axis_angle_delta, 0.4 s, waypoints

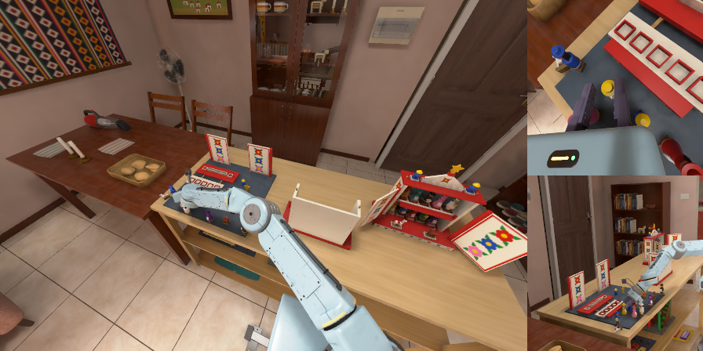R 426 769 68, 48 65 -59, 80 -59 0, 29. Base. Head 22 43. Camera 17 215 718, 68 27 -69, 37 -93 0

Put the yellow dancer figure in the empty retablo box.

position: 0.0 0.1 0.0; gripper: 0.0
